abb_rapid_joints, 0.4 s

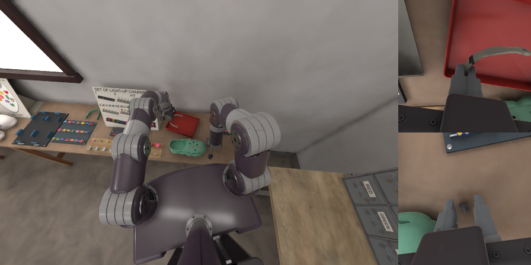R joints -6 25 83 77 20 -30 5, 365 -195 42, 40 -13 -91, -31 -95 -1, 27. L joints -13 74 9 51 2 44 -20, 593 60 106, 4 -3 -100, -53 -85 1, 3. Torso joints 814. Base. Head -13 61. Camera 8 -16 892, 47 -11 -88, -23 -97 0
T_ROB_R: MoveAbsJ [-6.1,25.1,83.1,77.5,19.5,-30.0,5.3], vmax, fine, tool0;
T_ROB_R: g_MoveTo 27.5;
T_ROB_L: MoveAbsJ [-13.1,73.6,8.6,51.0,1.7,44.1,-20.4], vmax, fine, tool0;
T_ROB_L: g_MoveTo 3.2;
Set_torso [814.3];
Set_base [0.0,0.0,0.0];
Set_head [-13.0,60.9];

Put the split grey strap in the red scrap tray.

T_ROB_R: MoveAbsJ [-6.0,25.1,83.1,77.4,19.4,-30.0,5.3], vmax, fine, tool0;
T_ROB_L: MoveAbsJ [-14.2,89.0,4.8,38.3,1.6,44.0,-19.8], vmax, fine, tool0;
T_ROB_L: g_MoveTo 5.7;
Set_base [0.0,-0.1,0.0];
